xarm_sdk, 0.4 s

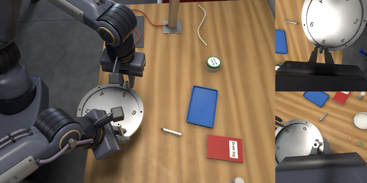R 523 -29 973, 40 31 -86, 52 -85 -6, 14. L 513 130 996, -1 0 -100, -99 11 1, 21. Camera 625 -235 1547, -12 52 -85, 99 11 -7
right.set_servo_cartesian([522.7, -29.5, 973.1, -175.8, -30.0, 29.4])
right.set_gripper_position(109)
left.set_servo_cartesian([513.2, 129.9, 996.4, 179.2, 0.0, -96.1])
left.set_gripper_position(162)

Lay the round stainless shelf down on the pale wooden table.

right.set_servo_cartesian([521.9, -28.8, 975.4, -174.2, -30.1, 28.6])
right.set_gripper_position(0)
left.set_servo_cartesian([512.7, 130.5, 996.7, 179.4, 0.5, -54.8])
left.set_gripper_position(0)
